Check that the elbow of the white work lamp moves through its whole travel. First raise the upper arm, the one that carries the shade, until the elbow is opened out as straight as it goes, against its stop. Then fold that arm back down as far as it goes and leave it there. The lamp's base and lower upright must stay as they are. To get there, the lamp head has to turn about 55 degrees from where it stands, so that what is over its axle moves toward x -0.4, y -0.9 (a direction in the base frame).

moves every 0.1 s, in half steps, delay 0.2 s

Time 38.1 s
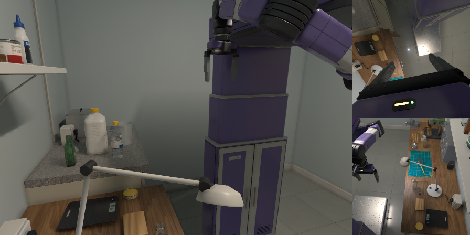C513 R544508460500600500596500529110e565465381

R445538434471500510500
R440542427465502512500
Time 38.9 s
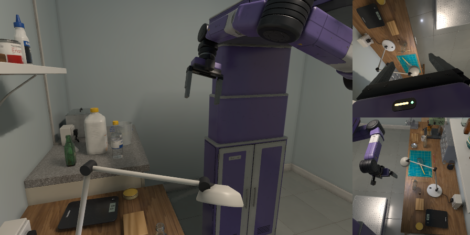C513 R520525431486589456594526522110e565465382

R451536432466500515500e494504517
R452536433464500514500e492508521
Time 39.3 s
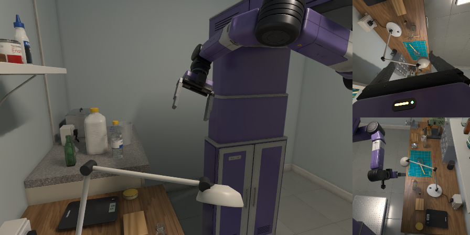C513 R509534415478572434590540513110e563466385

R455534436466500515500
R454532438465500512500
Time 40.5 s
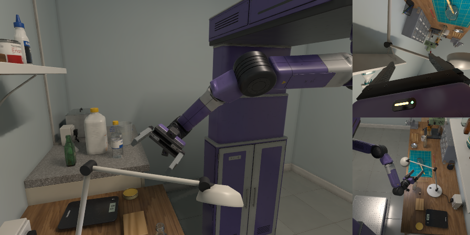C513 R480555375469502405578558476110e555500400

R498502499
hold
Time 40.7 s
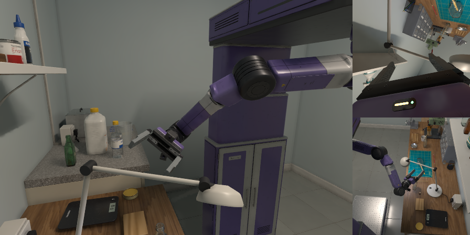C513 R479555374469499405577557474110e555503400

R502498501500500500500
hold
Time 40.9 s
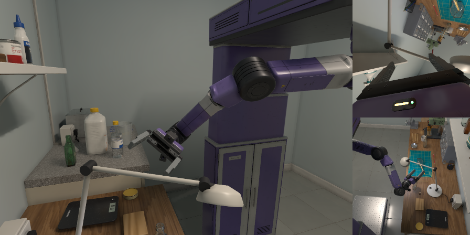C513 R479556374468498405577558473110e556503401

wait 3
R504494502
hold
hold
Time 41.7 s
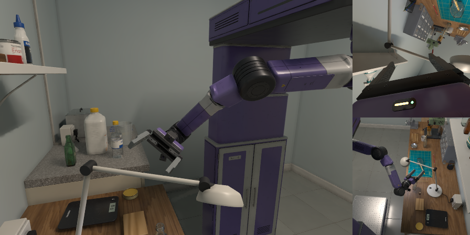C513 R479555374468498405577558473110e556503401

R484498437497498492500
R476500420498500490500e505506458
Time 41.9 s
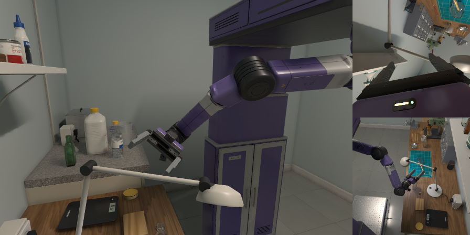C513 R479555374468498405577558473110e556503400

R475498419498500490500e507514452
R479498428497500492500
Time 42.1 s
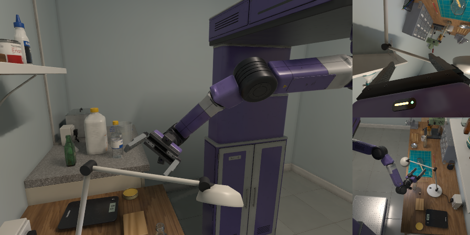C513 R477556367469498405579555473110e556504398

R484496446497500492500
R492496472494500484500e505504485
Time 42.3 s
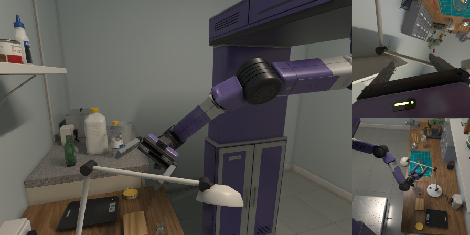C513 R474556357469499405581552473110e556505393

R500496491492500474500e502506486
R502498501493500468500
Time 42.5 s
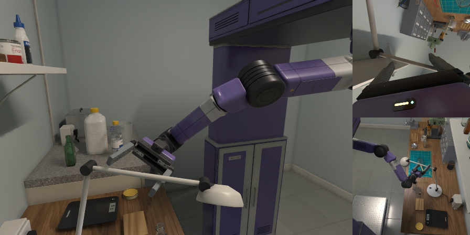C513 R472556351469498405583549473110e557507390

R501492503494500466500
R505490503495500455500
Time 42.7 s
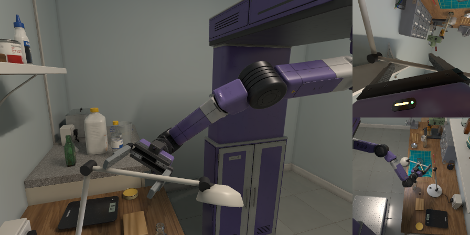C513 R471556350469499405587540471110e557508389

R506486501495500446500
R506484501493500441500e500466482
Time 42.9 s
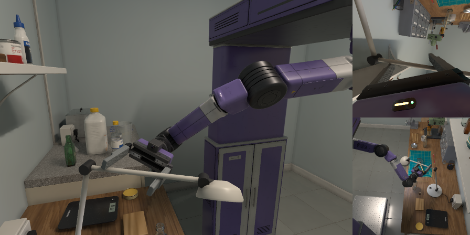C513 R471555350469499405589535471110e557507389

R505480503493500437500e500470482
R504480502494500435500e501470489
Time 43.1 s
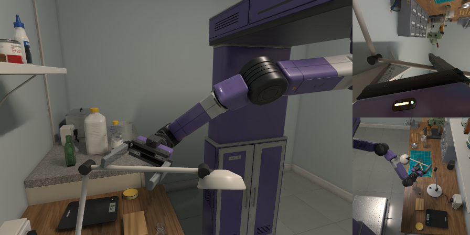C513 R470552350469501405592526471110e557503388

R501478503492500434500
R498480504492500434500
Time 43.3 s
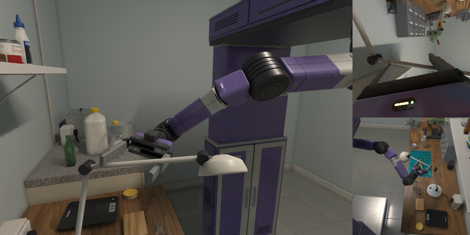C513 R470549350469504405594514470110e557501386

R496480503493500432500e499482506
R496480503493500432500e501490503
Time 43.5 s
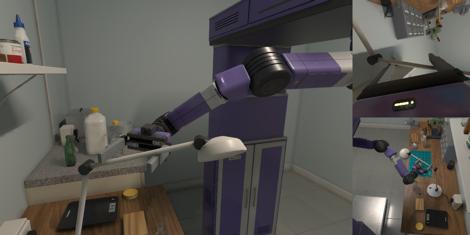C513 R469546350470506405595502470110e557498386

R495482502493500432500
R492482503491502431500
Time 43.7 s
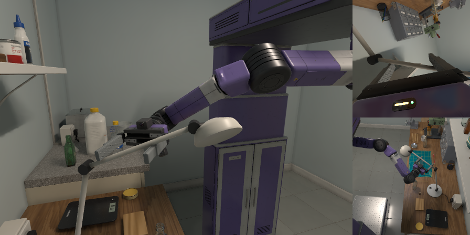C513 R468542350471509405595489470110e557496386

R491484505491502431500
R491488505493502437500
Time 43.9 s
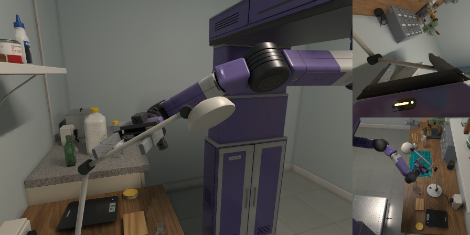C513 R466539350473512404593476471110e557496387

R494492504493500441500e497516530
R498496504495500446500e499520521
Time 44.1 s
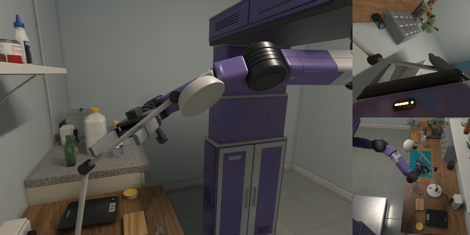C513 R464536350474513404588463471110e557495390

R504500502496500454500
R508504502495502460500
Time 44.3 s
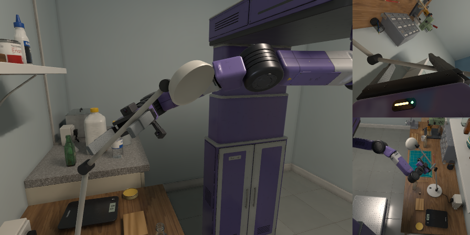C513 R462534351476515404584454472110e556496393

hold
R511508501
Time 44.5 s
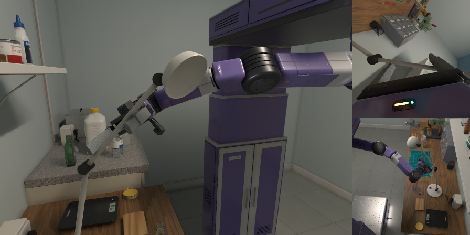C513 R461534351477516404582450472110e556498394

hold
hold
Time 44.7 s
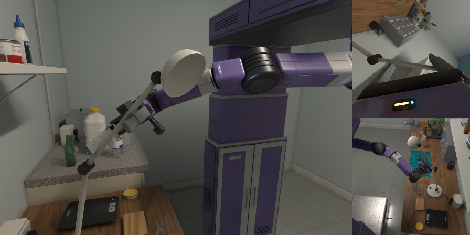C513 R461533351476516404582449472110e556498394

R511508501498500463500
R510506503497500461500
R510506503496500458500
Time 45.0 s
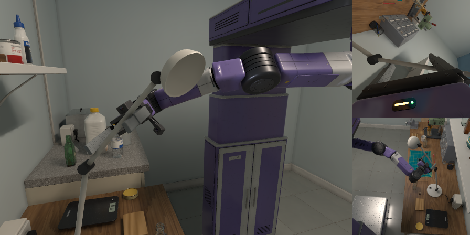C513 R461533351476515404581449472110e556498394

R511508501496500458500
R513508502
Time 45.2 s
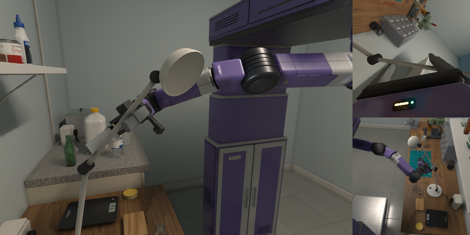C513 R461533351477516404581448472110e556498395

hold
hold
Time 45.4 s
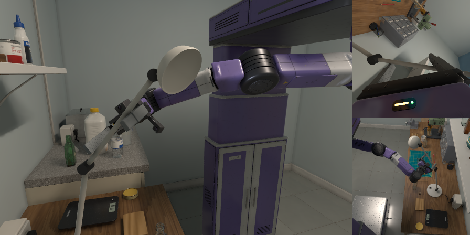C513 R460533351477516404580447472110e556498396

hold
R520506501499498479500
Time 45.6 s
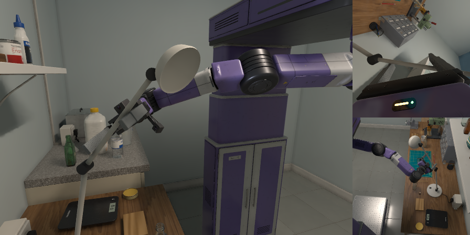C513 R460533351476516404579446472110e556499396

R521502501503496499500
R515498501510492534500
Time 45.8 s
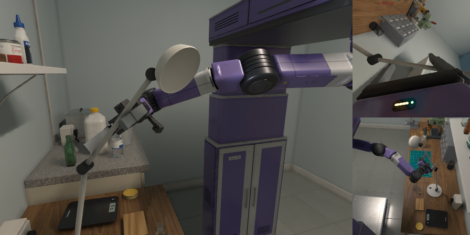C513 R460533351476515404579446472110e556499396

R508496502518486569500
R504496502524484589500
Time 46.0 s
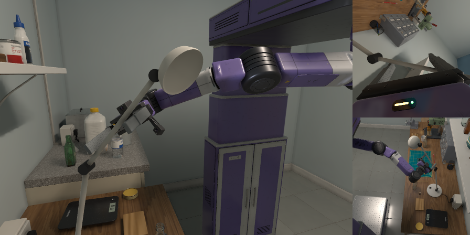C513 R461533351476516404583453472110e556497394

R504496502525484596500
R504498500526482599500
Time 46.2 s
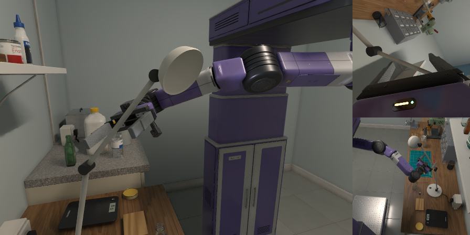C513 R462533351477516404594479474110e556497393

R502498501525482601500
R502496501524482603500
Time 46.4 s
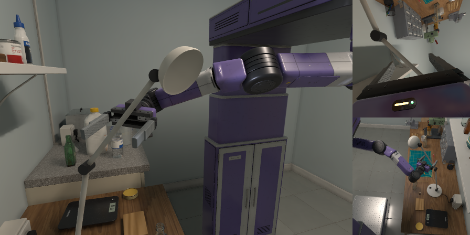C513 R462533351477516404596518480110e556498392

R504496502524482603500
R504498502524482603500e500502500
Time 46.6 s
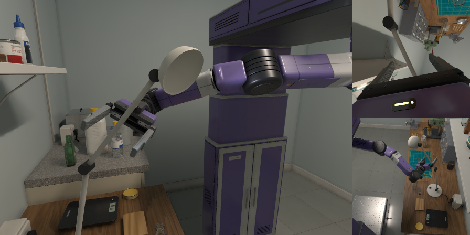C513 R462533351477517404583555490110e556499392

R502498501524482603500
R502496501526484603500
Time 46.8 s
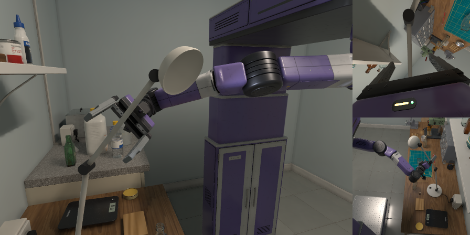C513 R462533351478517404555583502110e556501391

R504498502524484598500e499494497
R502498501514490571500
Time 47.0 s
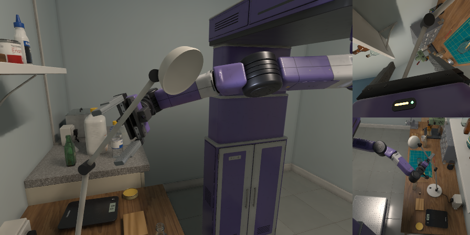C513 R462533351478517404518597513110e556501392

R504500502506496543500e500492496
R509514500505500531500
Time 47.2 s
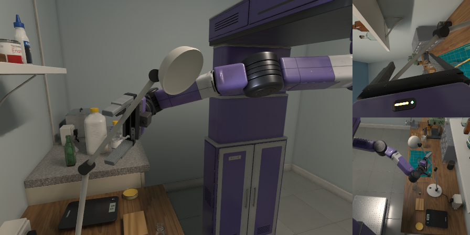C513 R462533351477517404480596522110e557500391

R507522499504500538500
R509530500506500547500
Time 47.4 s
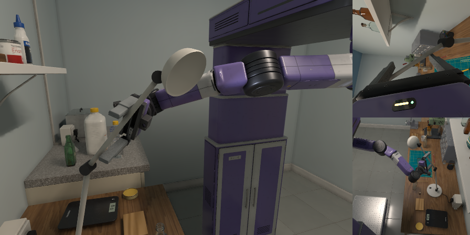C513 R463533351477516404465591523110e557499390

R511534501507502550500
R509536500506502552500e504514482
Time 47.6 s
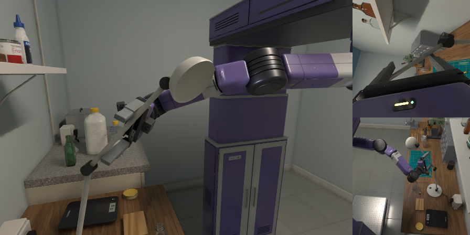C513 R465535350475514404458588524110e557499387

R509536500506500552500e503514495
R506536501508500553500e503526495
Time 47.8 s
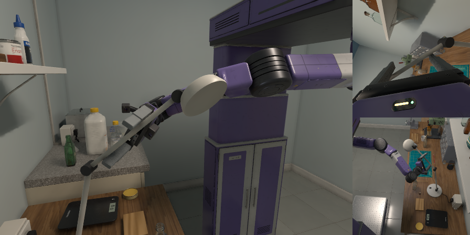C513 R467538350473512404447581525110e558500384

R506536501509500551500
R504536502507502550500e500536500
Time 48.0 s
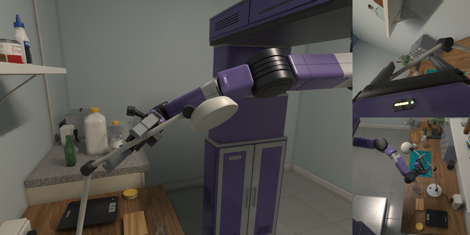C513 R468541350472509405436572526110e558500383

R502536501507502550500e498530508
R499538502507502550500e498538514
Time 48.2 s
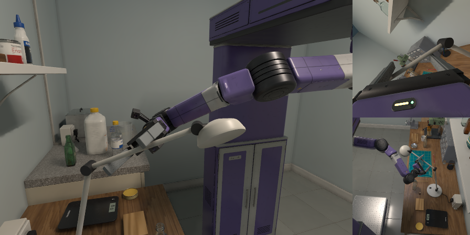C513 R470544350471507405426562527110e559503381

R496538503508500548500e500546518
R496536503508502548500e501544516
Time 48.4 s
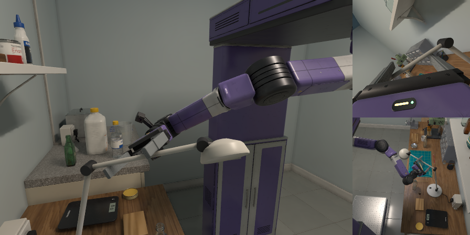C513 R471548350470504405418551528110e559505382

R496536503506502547500e499544526
R494536504506502547500e499544535
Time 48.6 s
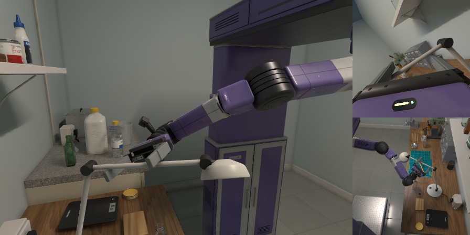C513 R471552350470501405412538528110e559509383

R491534505507502546500
R489530504507502541500
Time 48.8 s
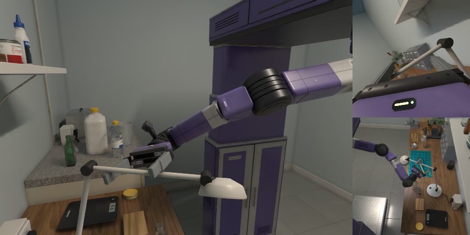C513 R471555350470497405407525529110e559513385

R489524504506502534500
R492518503505502527500
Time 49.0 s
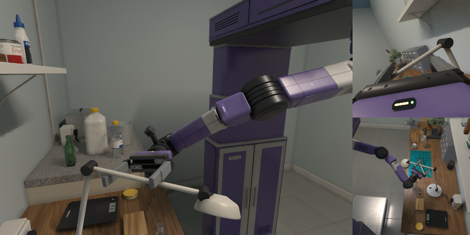C513 R471559350470495405405511529110e559518389

R492514503505502522500
hold
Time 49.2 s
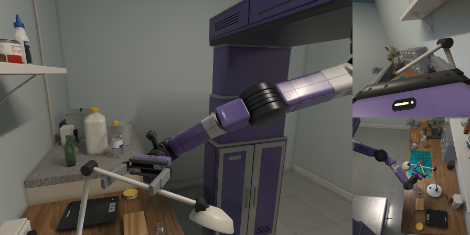C513 R470561350471493405404502529110e559522392

R496504503503502512500
hold
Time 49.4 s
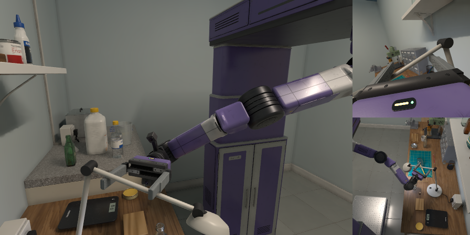C513 R470563350471492405404497529110e560524394

hold
R498500504500502496500
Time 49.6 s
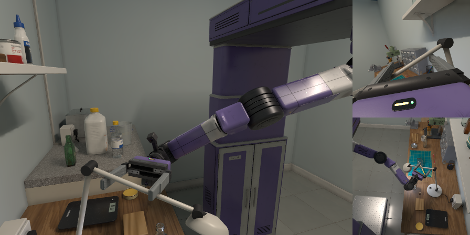C513 R470563350471492404404496529110e560525394

R502496505498502481500
R511494523496500480500
